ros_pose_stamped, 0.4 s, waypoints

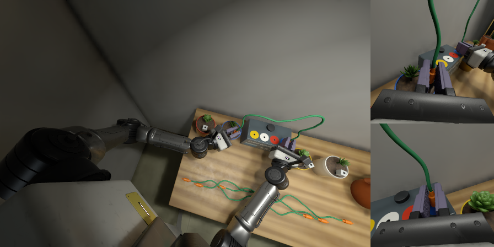R 626 -179 129, 97 25 0, 25 -97 0, 13. L 485 18 150, 93 -36 -1, -36 -93 0, 13. Head 45 69. Camera 200 39 731, 26 26 -93, 71 -71 0
right_pose: {position: {x: 0.6265, y: -0.1786, z: 0.1292}, orientation: {x: -0.702, y: -0.087, z: -0.701, w: 0.088}}
right_gripper: {position: 0.0130}
left_pose: {position: {x: 0.4853, y: 0.0175, z: 0.1499}, orientation: {x: 0.699, y: -0.129, z: 0.692, w: 0.131}}
left_gripper: {position: 0.0131}
head: {pan: 0.786, tilt: 1.201}

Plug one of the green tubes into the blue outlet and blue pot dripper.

right_pose: {position: {x: 0.6218, y: -0.1765, z: 0.0992}, orientation: {x: -0.721, y: -0.093, z: -0.681, w: 0.089}}
right_gripper: {position: 0.0001}
left_pose: {position: {x: 0.4833, y: 0.0210, z: 0.1251}, orientation: {x: 0.713, y: -0.131, z: 0.677, w: 0.122}}
left_gripper: {position: 0.0004}
